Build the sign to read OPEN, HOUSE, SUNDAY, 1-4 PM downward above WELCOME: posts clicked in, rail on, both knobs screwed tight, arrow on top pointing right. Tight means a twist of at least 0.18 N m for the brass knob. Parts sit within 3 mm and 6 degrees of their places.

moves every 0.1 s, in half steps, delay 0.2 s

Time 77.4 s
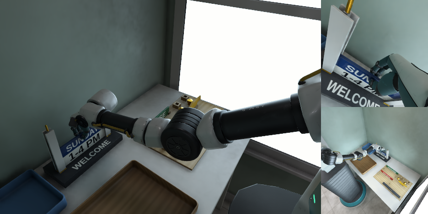C536 R434648407493600502418493557001t516540623i525556624m507556625r491540561l480538554e520588345

Rt504530485i496486494m498484491l499500500
R501500497t501511496i499495498m499494497l499500500
Rt500499500i500501500m501501500l501500500
Rt500497500i501503500m502503500l501500500
R503498497t500495500i500505500m501505500
R501482497t500486500i501514500m500513500r500500502l500500502
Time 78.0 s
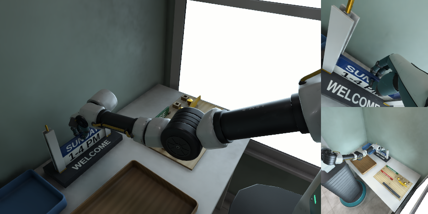C536 R434648407493600502418493556004t516539623i525557625m506557625r491540560l479538554e520588345

R501462497t500486501i499512501
R508444492t500491501i499507501m499507501l500501504
R518436486r500500502
R540448477i499499500l500501503
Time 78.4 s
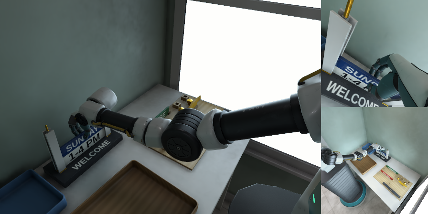C536 R434644406493600502418493557030t515525624i525570625m507570625r491540562l479538556e522590344

R562468466r500500502
R580484469499500498500r499500502
R591490484
R597500510498500496500
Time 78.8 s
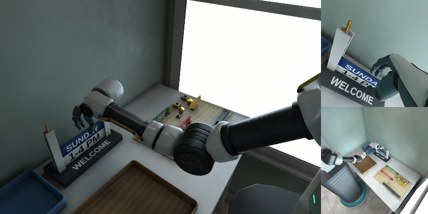C536 R444635401493600502418493557031t515524624i524570625m506570626r491540564l479539559e533602340

R592508536498500496500r500500501
R587514555498500496500
R580518562498500496500
R573520567
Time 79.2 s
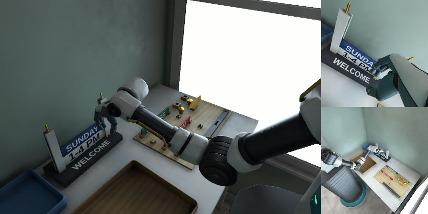C536 R464636406495600502418495557031t515524624i524570625m506570626r490540566l479539560e551608346

R572522570499500498500
R568522571499500498500
R565524575501500497500
R562526578500502496500
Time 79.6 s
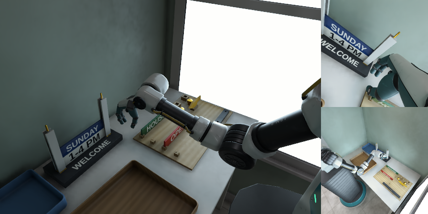C536 R480641421496600500418497557031t515524624i524570625m506570626r490540566l479539560e564606358

R561526579
R558524578
R556526579499500498500
R550524570
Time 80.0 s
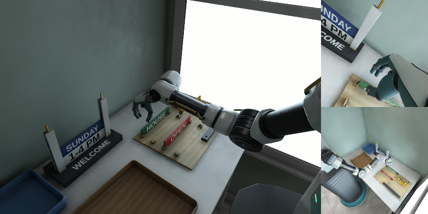C536 R493647438499600500418499557031t515524624i524570625m506570626r490540566l479539560e570599367

R537516554
R525510535502500499500
R511500515
hold
